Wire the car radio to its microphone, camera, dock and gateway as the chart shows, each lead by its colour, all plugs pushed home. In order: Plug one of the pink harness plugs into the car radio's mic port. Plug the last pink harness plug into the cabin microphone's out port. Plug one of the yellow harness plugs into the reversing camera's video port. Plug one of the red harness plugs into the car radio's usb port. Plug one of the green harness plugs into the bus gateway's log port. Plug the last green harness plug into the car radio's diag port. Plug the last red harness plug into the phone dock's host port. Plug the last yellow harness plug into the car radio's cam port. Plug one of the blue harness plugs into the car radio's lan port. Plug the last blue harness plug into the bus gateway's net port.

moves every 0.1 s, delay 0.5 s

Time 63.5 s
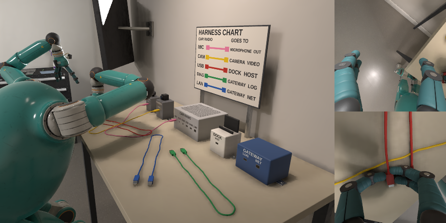C519 R414609538497600494458493409011t500483628i512507630m488515629e475559498 L354568594511597523590500456126t500575645i512426647m488426647e285551572

Rt500504499i500495498m500497500
R500499500t500505498
R500496500i500494497m500497499
R500493500t500506498m500497499
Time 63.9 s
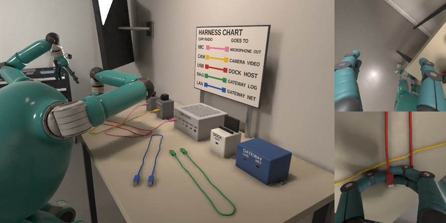C519 R414609538497600494458493409010t500484629i512507630m488515629e475559498 L354568594511597523590500456126t500575645i512426647m488426647e285551572

R501490500
R501487501
R500484501
R499483500
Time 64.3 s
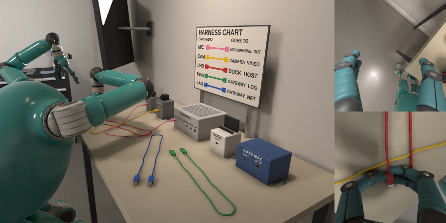C519 R414609538497600494458493409010t500484629i512507631m488514630e475559498 L354568594511597523590500456126t500575645i512426647m488426647e285551572

R500484500
R500489500
R500493500
R500496500
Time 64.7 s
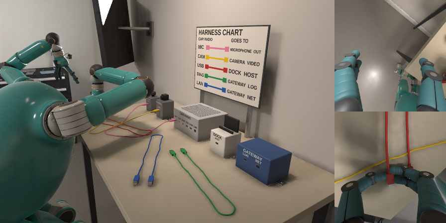C519 R414605538497600494458493409009t500484629i512507631m488514630e475557498 L354568594511597523590500456126t500575645i512426647m488426647e285551572

hold
hold
hold
R509494494500501500500t500508496i500491496m500494498
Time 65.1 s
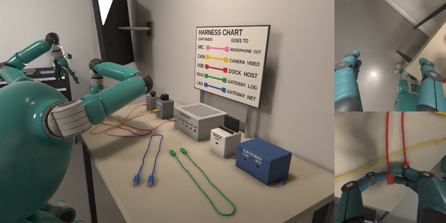C519 R414598538497600494458493409009t500484630i512507631m488514630e474553498 L354568594511597523590500456126t500575645i512426647m488426647e285551572

R519488488500503500500t500509495i500490495m500493497e516491483
R531487481500510500500e524482470
R539489476499517500500t500510495m500493497e529482461
R543493474499525500500e530489457
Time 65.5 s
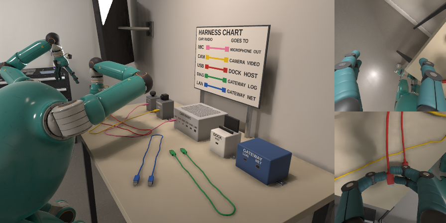C519 R414597538497600494458493409009t500484630i512507631m488514630e474552498 L354568594511597523590500456126t500575645i512426647m488426647e285551572

R545496473499532499500e530495453
R545499472499536500500
R545500472499537500500
R545500473499537499500
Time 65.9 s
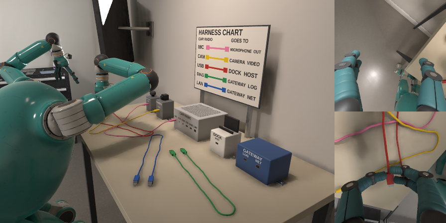C519 R426593531496600494446493416008t500484630i512506631m488513630e484547486 L354568594511597523590500456126t500575645i512426647m488426647e285552572

R545500473498537499500
R545500472498537500500
R544501472499537500500
R544500473499537500500
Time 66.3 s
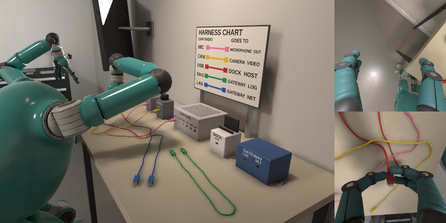C519 R444592521494600496415492448008t500485630i512506631m488513630e494546471 L354568594511597523590500456126t500575645i512426647m488426647e285552572

R545500473499537500500
R545500473499537500500e496499454
R544500473499537500500
R545500473500536500500
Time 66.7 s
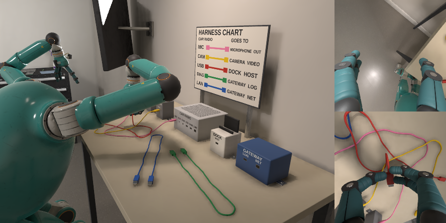C519 R463592509492600498400492501008t500485630i512506631m488513630e501546448 L354568594511597523590500456126t500575645i512426647m488426647e285552572

R545502473499534500500
R543504477499528500500
R539507483500521500500
R533511492500512499500
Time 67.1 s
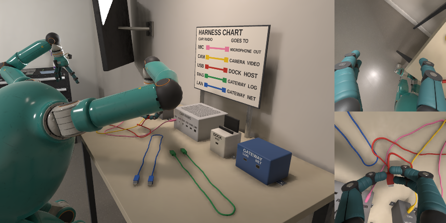C519 R483592497491600502417491554008t500485630i512506631m488513630e502546427 L354568594511597523590500456126t500575645i512426647m488426647e285551572

R525514499500505499500
R517513504
R510509505
R504505503
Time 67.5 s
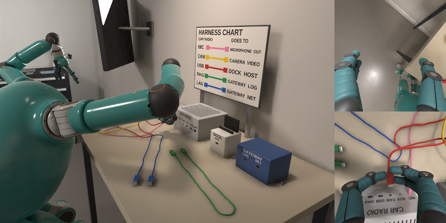C519 R502593487492599506450491586008t500485630i512506631m488513630e499548412 L354568594511597523590500456126t500575645i512426647m488426647e285551572

hold
hold
hold
hold
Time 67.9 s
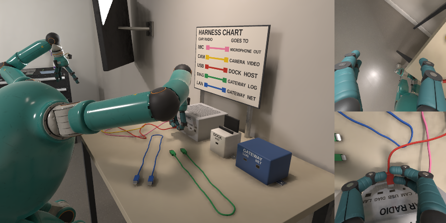C519 R512598487492600506457491590008t500485630i512506631m488513630e500550411 L354568594511597523590500456126t500575645i512426647m488426647e285551572

R504496502498500500500
R506494504496499500500
R506498505497499500500
R505503503
R504506502
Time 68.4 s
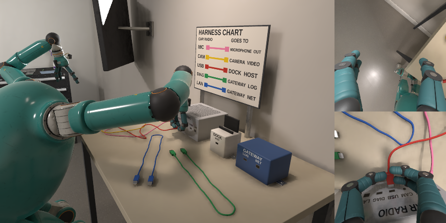C519 R513599487493600506457491590008t500485630i512506631m488513630e500550412 L354568594511597523590500456126t500575645i512426647m488426647e285551572

R504505502
R504503502
R504501502
R505500503
